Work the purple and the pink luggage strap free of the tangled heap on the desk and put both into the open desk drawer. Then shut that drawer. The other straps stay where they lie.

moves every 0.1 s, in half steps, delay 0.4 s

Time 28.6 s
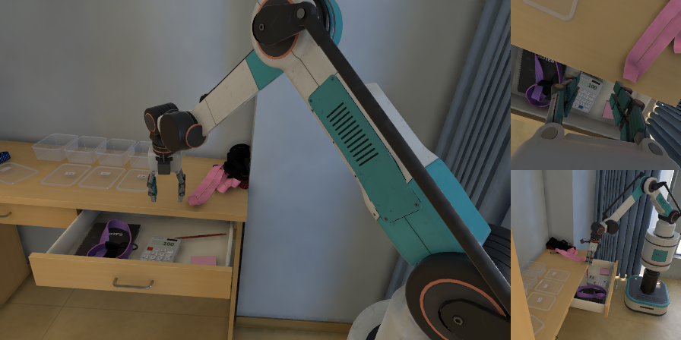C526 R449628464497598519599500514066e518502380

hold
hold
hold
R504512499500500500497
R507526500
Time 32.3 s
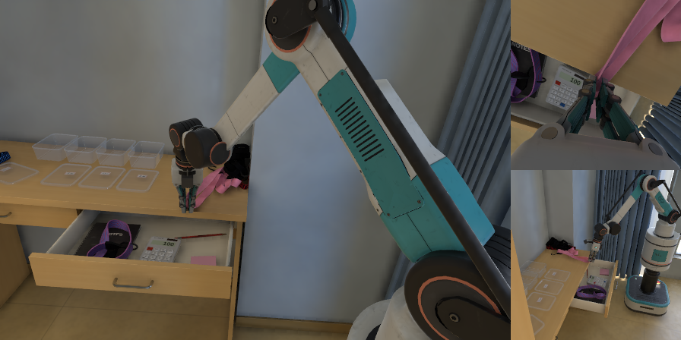C526 R461635459496598521599500517008e522501381

R478436439497500500500
R476424453494500499500
R474416462493500500500
R475414471493500500500
R476416475494500499500
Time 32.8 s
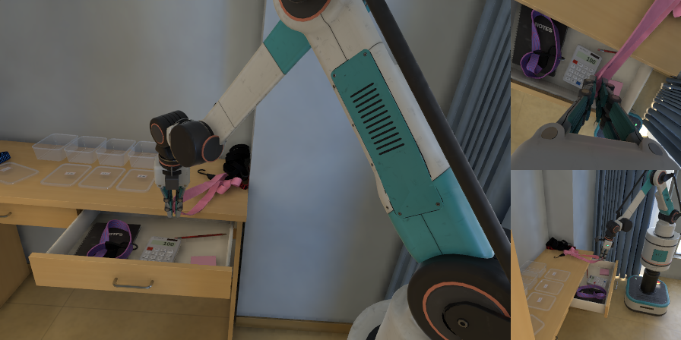C526 R456624438497598520599500517008e523490368

R481430482
R487450487497500500500
R495474494
R499490498
hold
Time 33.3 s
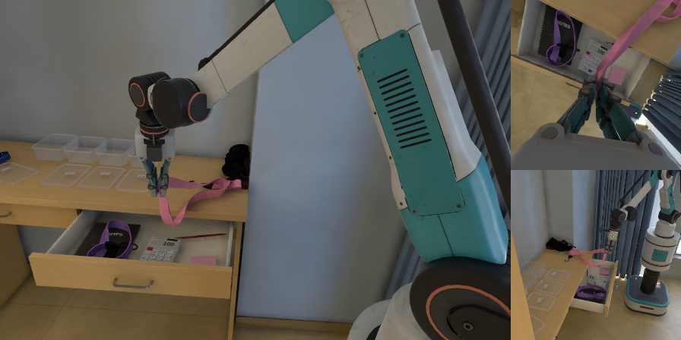C526 R449602429498599515599500517008e529481357

hold
hold
hold
hold
R503498498
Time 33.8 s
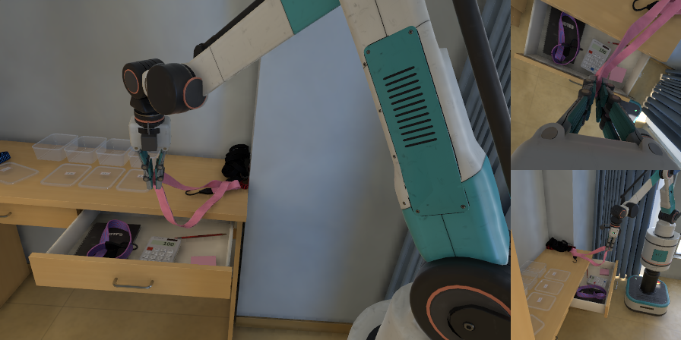C526 R447597429498599513599500517008e530479355

hold
R502498499
hold
hold
hold
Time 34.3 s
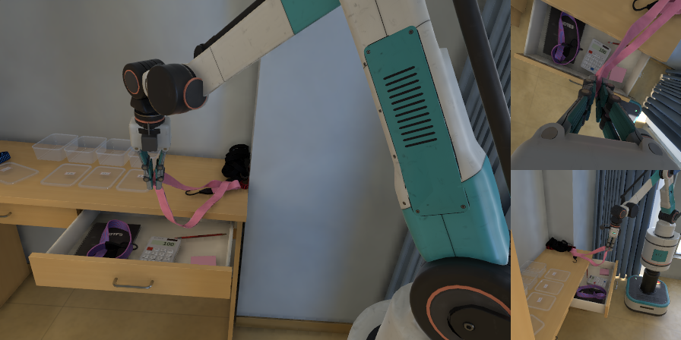C526 R447598428498599514599500517008e530479355

hold
hold
hold
hold
hold
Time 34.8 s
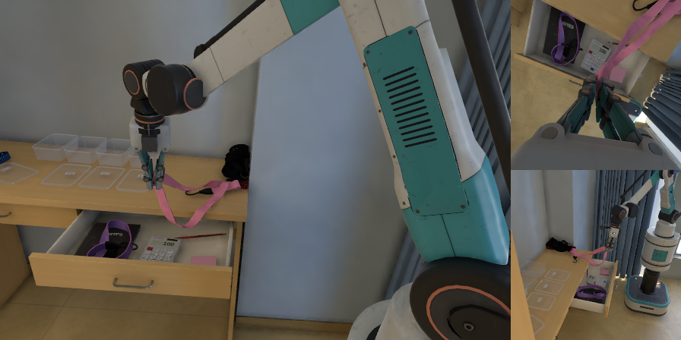C526 R447598429498599514599500517008e530479356

hold
hold
hold
hold
hold
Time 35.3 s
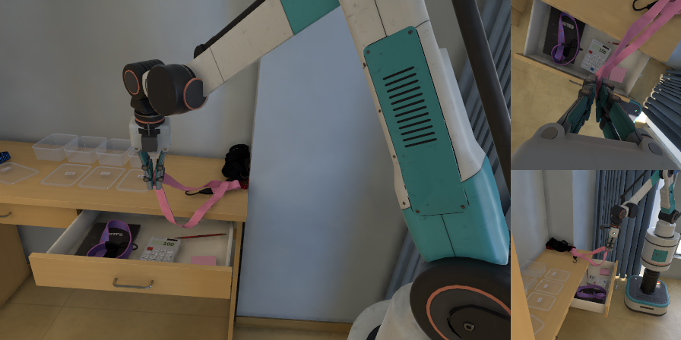C526 R447598429498599514599500517008e530479356

hold
R499476498
R494452499
R492432499
R488422501
R487416500
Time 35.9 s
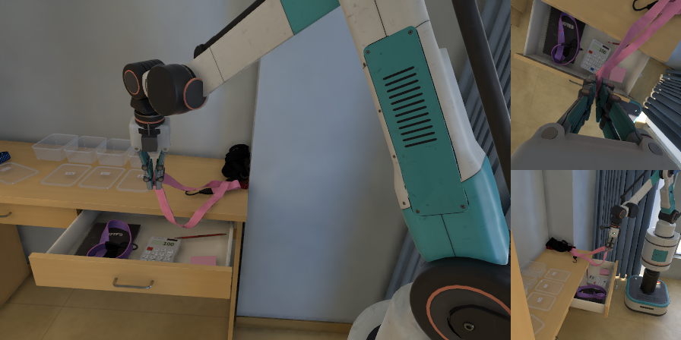C526 R447598429498599514599500517008e530479356

R487412500
R487412500
R488414501
R488418501
R489424499
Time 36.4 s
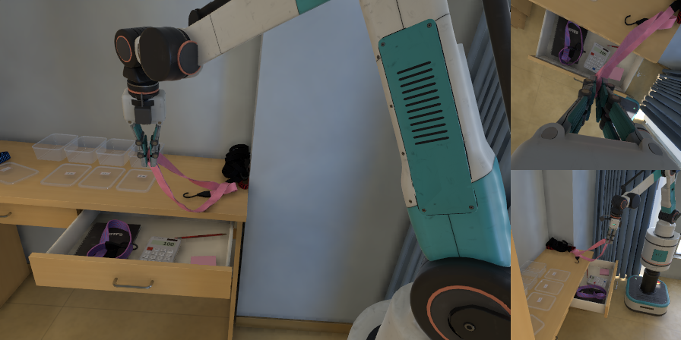C526 R444580429498599513599499517008e534476352

R492440499
R494458499
R499478498
R500490497
hold
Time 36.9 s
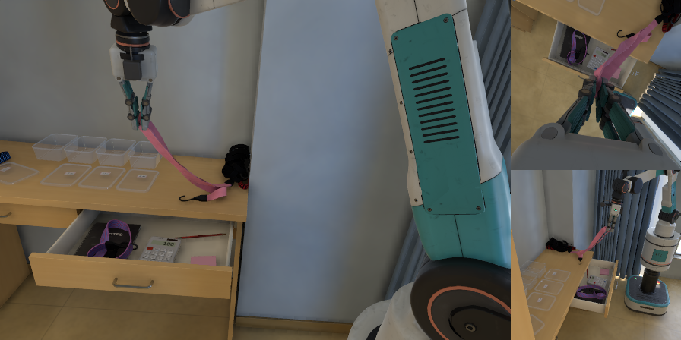C526 R440558430498599513599499517008e537474349

hold
hold
hold
hold
hold
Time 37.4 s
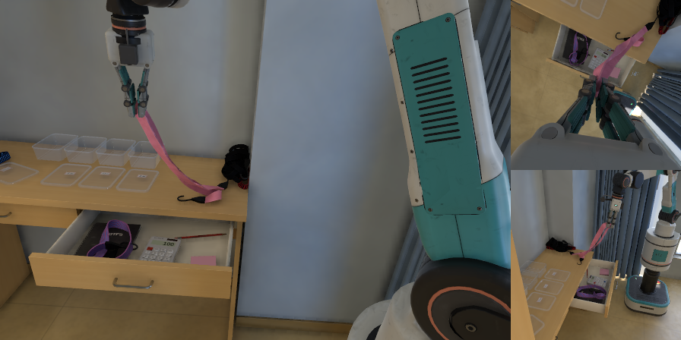C526 R439553430498599513599500517008e537474349

hold
hold
hold
hold
hold
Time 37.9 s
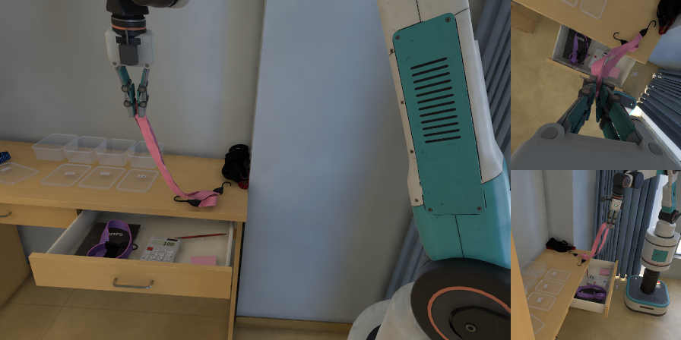C526 R439553430498599514599500517008e537474349

hold
hold
hold
hold
hold
